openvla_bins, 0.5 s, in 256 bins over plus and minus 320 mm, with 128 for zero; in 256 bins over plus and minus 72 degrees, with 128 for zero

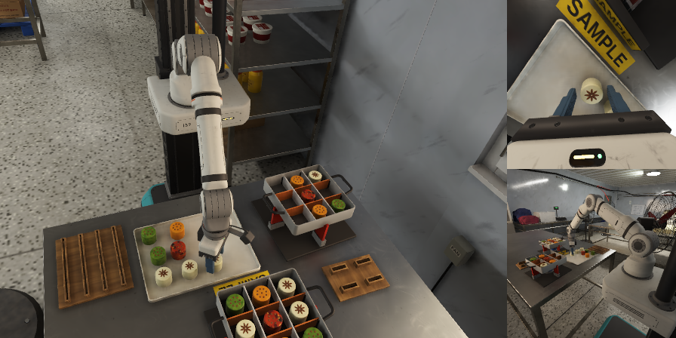R -104 245 1056, -8 74 67, -31 62 -72, 57. Base. Camera 933, 8 -74 -67

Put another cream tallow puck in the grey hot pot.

128 128 128 128 128 128 32 128 128 128
